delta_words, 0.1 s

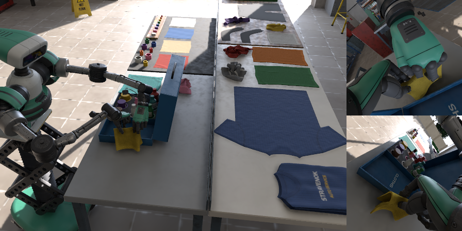R -265 1070 1371, 17 99 1, 12 -3 99, 5, tips 15 30 125, 26 48 125, 8 51 127, -10 43 56, -22 42 51. L -192 1070 1360, -11 99 -1, 11 2 99, 5, tips 16 -31 126, 26 -50 126, 3 -51 125, -10 -43 56, -22 -42 51. Base. Camera 2002, 0 58 81, 100 0 0

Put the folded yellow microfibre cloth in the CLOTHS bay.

R right 2 down 1 away 17 close 5t503532488i493488494m496483491r500500500l500500500 L right 2 down 1 away 17 tipaway 0 close 5t503468488i493515493m501511494r500501500l501501501 B500500500
